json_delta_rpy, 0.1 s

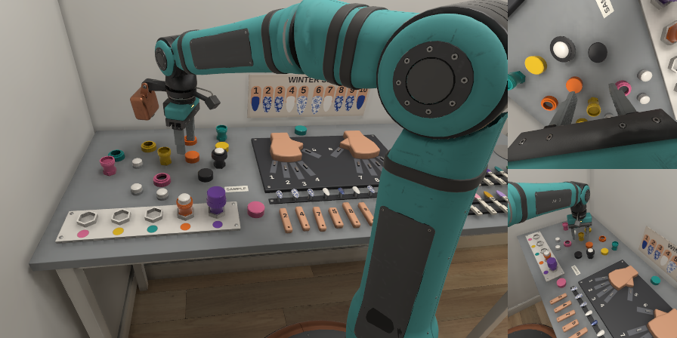R 474 444 85, 0 0 -100, -99 11 0, 59. Camera -226 234 527, 81 3 -59, 8 -100 5

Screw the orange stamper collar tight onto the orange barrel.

{"arm": {"position": {"x": 22.9, "y": 5.2, "z": -3.5}, "rotation": {"roll": -0.1, "pitch": -0.2, "yaw": 9.9}}}
